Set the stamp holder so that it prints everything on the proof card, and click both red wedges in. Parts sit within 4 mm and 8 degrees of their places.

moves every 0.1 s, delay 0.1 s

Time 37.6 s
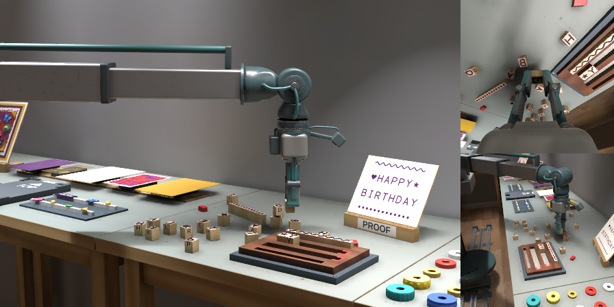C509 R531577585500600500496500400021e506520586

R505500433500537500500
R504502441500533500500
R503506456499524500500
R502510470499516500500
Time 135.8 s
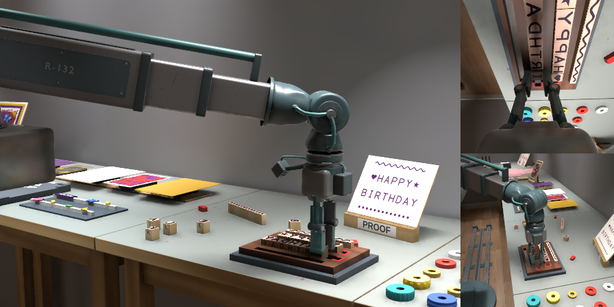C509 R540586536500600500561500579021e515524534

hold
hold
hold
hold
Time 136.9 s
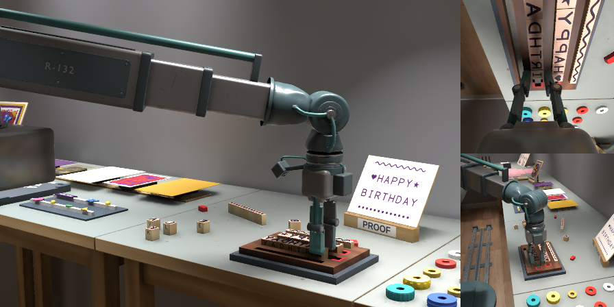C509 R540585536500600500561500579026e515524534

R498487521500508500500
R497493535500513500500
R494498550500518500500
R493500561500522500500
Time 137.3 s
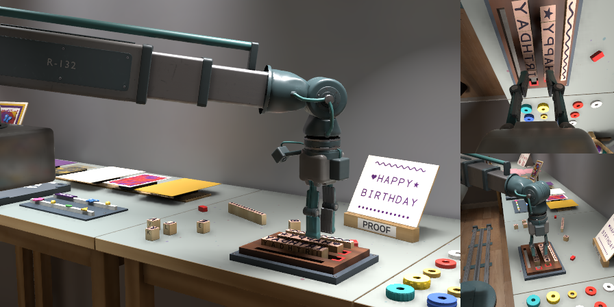C509 R539580542500600500567500574033e514519539

R492500568500525500500
R493500570500526500500
R493500571500526500500
R493500569500526500500
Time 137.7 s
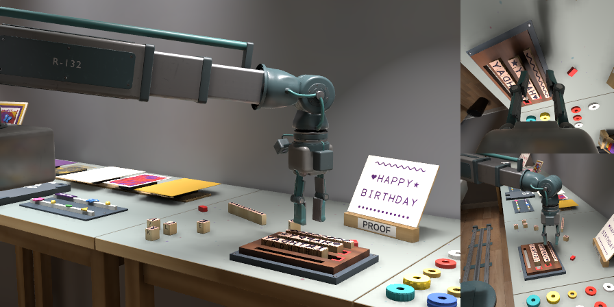C509 R536580565500600499585500552033e512519559

R493501565501524500500
R493502557501522500500
R495504542501516500500
R497507528501511500500
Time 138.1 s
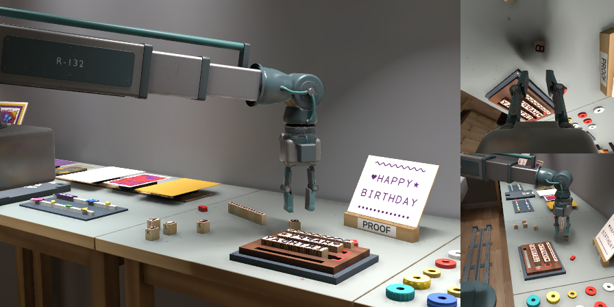C509 R534580588500600499597500525033e511520578

R499508514
R500508506
R500506501
R500504500500500500500
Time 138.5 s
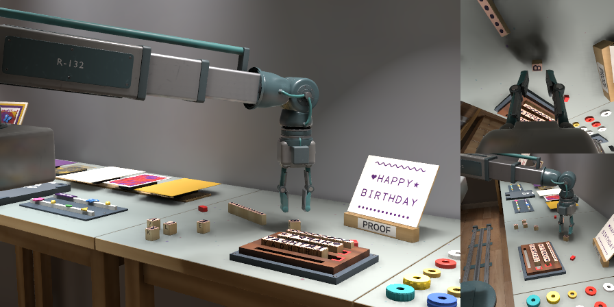C509 R533582595500600500599500515033e511522585

hold
hold
hold
R500506500500499500500
R500512499
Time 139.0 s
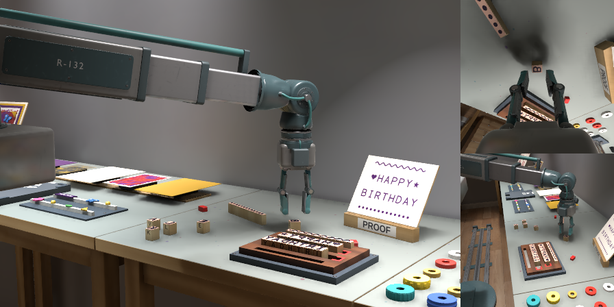C509 R533583595500600500599500515033e511523585

R500516499500499500500
R500515500
R500511500
R500508500500500500481
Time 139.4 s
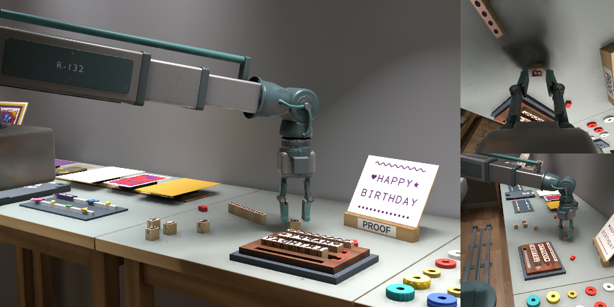C509 R533588595500600500599500516033e511527584

hold
hold
hold
hold
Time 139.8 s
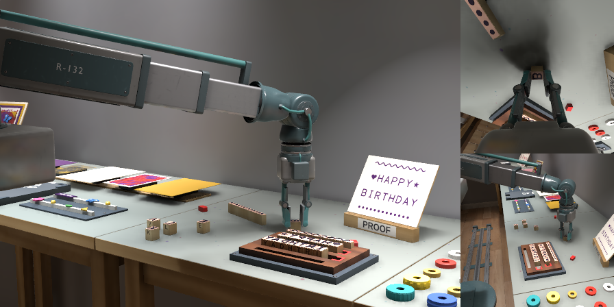C509 R533590595500600500599500516022e511528584

hold
R500499500
R500493500500500500490
R500485500
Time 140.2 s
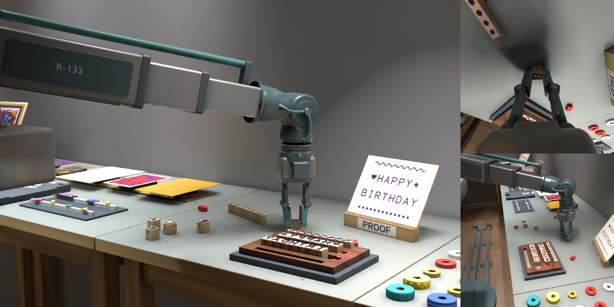C509 R533590595500600500599500516021e511528584

R500475499500499500500
R501470495500498500500
R503472484500494500500
R505479470500490500500
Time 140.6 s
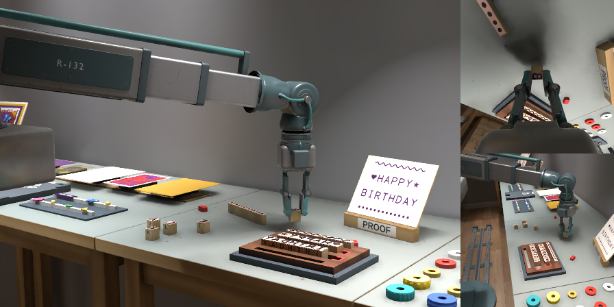C509 R533583595500600500599500517021e511522584

R508488451500483500500
R510495437500478500500
R512499427500475500500
R513500423499474500500
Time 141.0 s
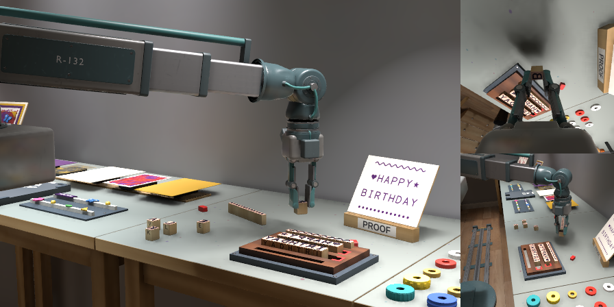C509 R535577580500600500594500534021e512517571

R513500422499473500500
R513500423499473500500
R512501428500475500500
R511502437499478499500
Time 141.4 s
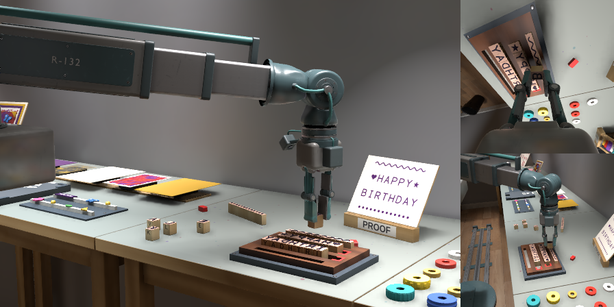C509 R540577553500600500578500562021e516517548

R508506453499484499500
R505509469499489500500
R503512484
R501511493500497500500
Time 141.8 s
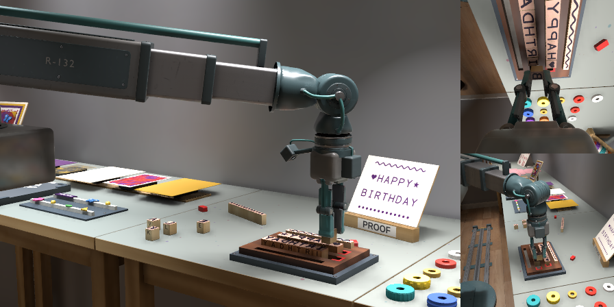C509 R543579534500600500563500578021e519518533

R500508499
R500505501
hold
hold
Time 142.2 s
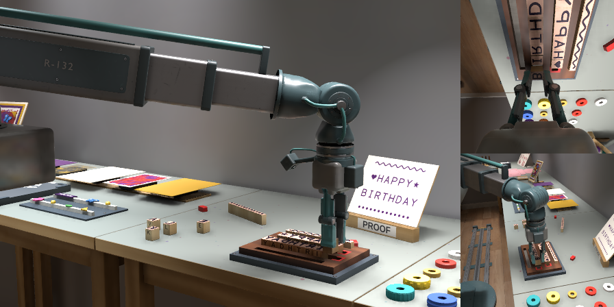C509 R544582532500600500561500580021e519521531

R500500500
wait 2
R500501500
R499503501
R498505501
R499506501
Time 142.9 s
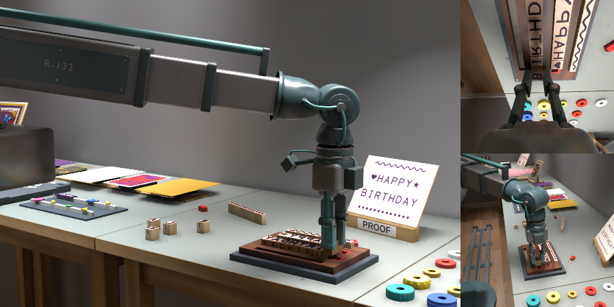C509 R544583533500600500561500580021e519522531

R499507501
R500507501
R500507500
R500506500
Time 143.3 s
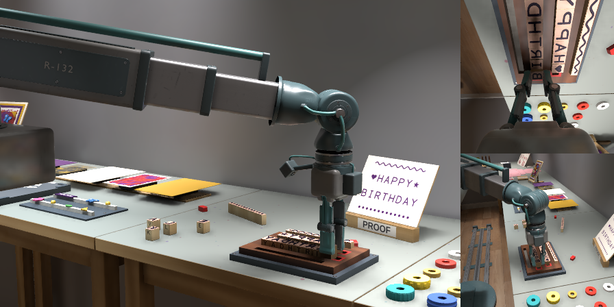C509 R543585533500600500561500580021e519524532

R500505500500500500510
R500503500500500500505
hold
hold
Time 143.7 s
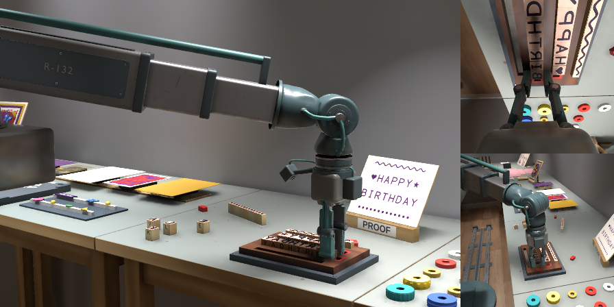C509 R543587533500600500561500580027e519525531

hold
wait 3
R500493500
R499486501
R498481504500501500500
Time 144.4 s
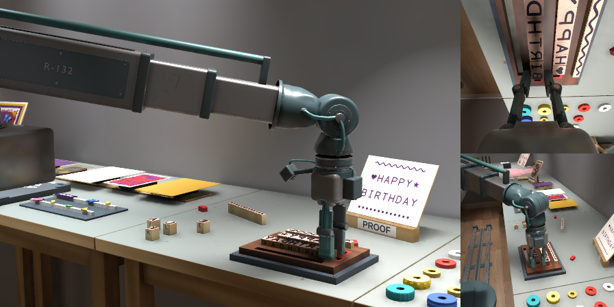C509 R543586533500600500561500580026e519525531

R496481510
R492487523500503500500
R486493537500504500500
R479498554500506500500
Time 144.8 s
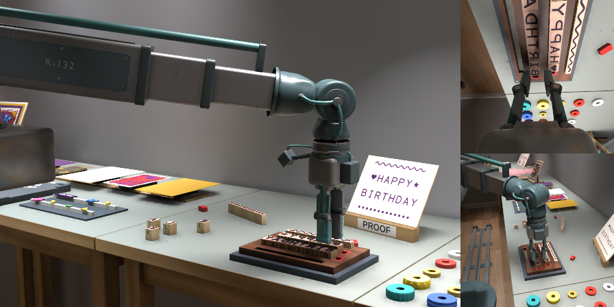C509 R542580536500600500562500579026e517520534

R475500567500507500500
R472500574500508500500
R471500576500509500500
R471500577500509500500
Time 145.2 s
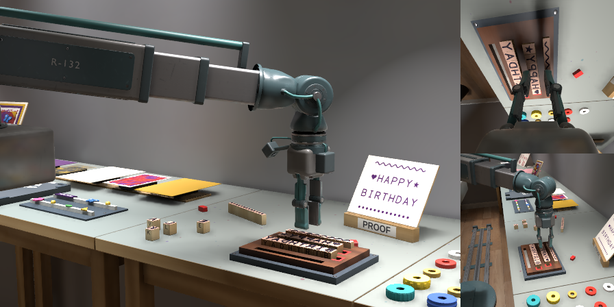C509 R534580558500600500568500573026e510519552

R471500577501509500500
R471500577501508500500
R471500577501508500500
R471500577501508501500
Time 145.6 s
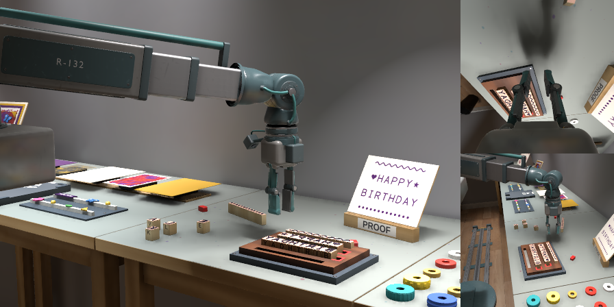C509 R523580585501600499575500566026e500519575

R472501576501509501500
R474501570501508501500
R477502562501507500500
R483504546500505500500
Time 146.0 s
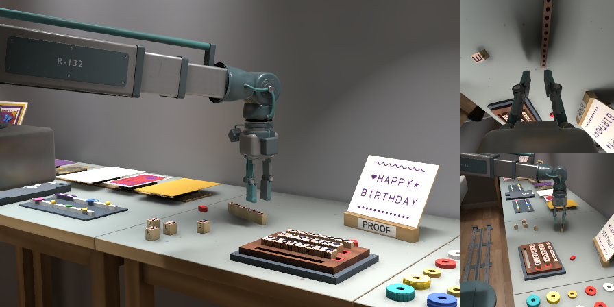C509 R513580612500600499582500558026e493519598

R489507531500504500500
R494508516
R498508506
R500506501
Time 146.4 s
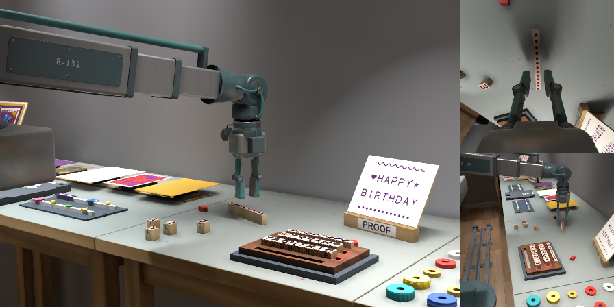C509 R508582625500600499585500553026e489521609

hold
R500502500
hold
hold
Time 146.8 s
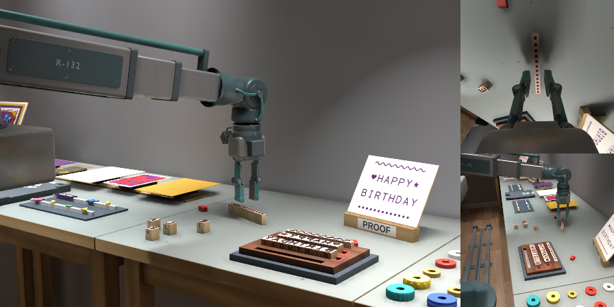C509 R508583625500600499585500553026e489522610

hold
R500506500
R500511499
R500516500
R500515500
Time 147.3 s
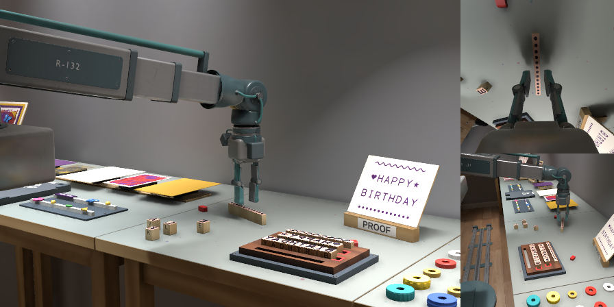C509 R508585625500600500585500553026e489524609

R500512500
R500508500501500500481
hold
hold
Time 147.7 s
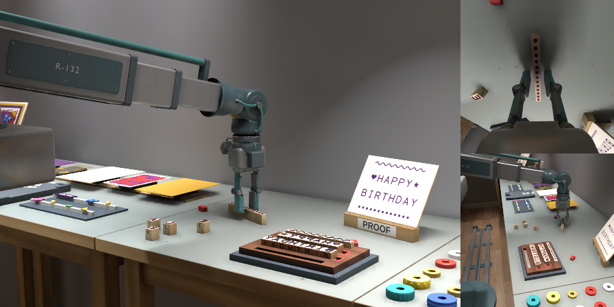C509 R508590625500600500585500553026e489528609

hold
hold
hold
R500499500
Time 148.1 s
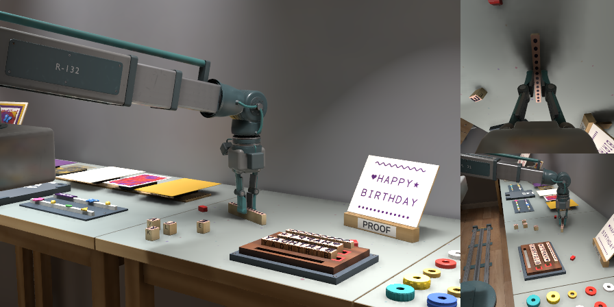C509 R508590625500600500585500553011e489528609

R500493500
R500485500
R500475498
R500470495500499500500
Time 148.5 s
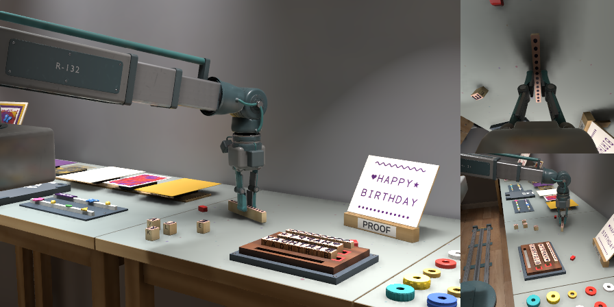C509 R508588625500600500585500553011e489526609

R503472484500498500500
R505479471499496500500
R509488453500495500500
R511495439500493500500
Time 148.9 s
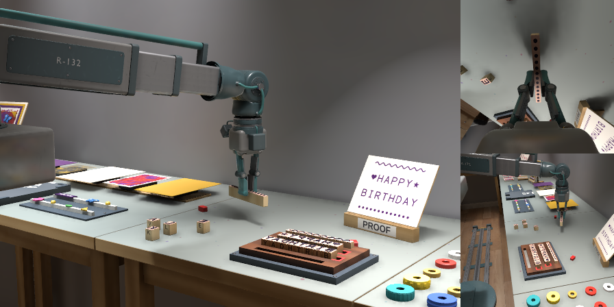C509 R509578620500600500584500555011e489518605

R513499429500492500500
R514500425499491500500
R514500424499491500500
R514500423499491500500
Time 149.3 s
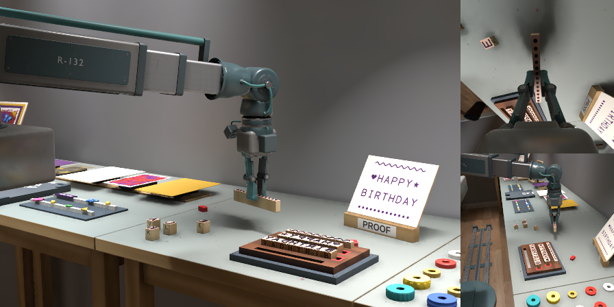C509 R513577597500600501578500562011e492517584

R514500423499491500500
R514500423499491500500
R514500424499491500500
R514500425499491499500
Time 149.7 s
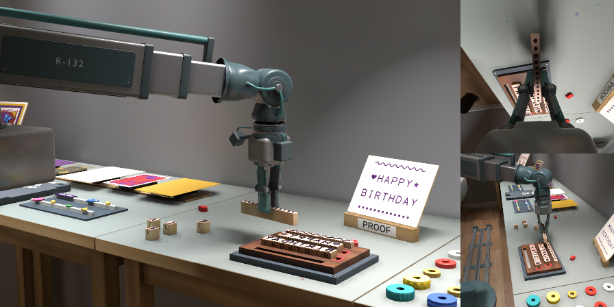C509 R518577570499600500571500571011e495517561

R513500430499492499500
R512502438499493500500
R509506454500495500500
R506510470500497500500
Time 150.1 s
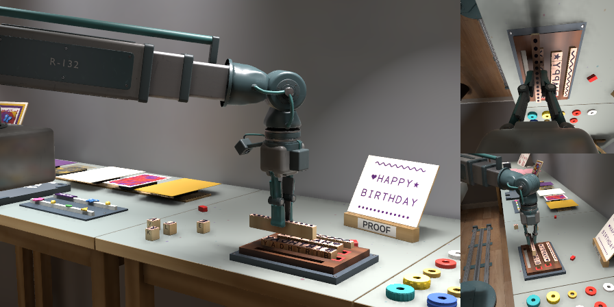C509 R523577545500600500563500577011e499517541

R503511485
R501511494499499500500
R501508499
R500505500
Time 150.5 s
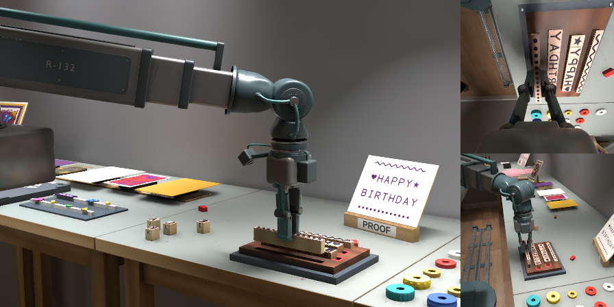C509 R525581537500600500561500579011e500520534

hold
hold
hold
R500501501
R500502500502500502500
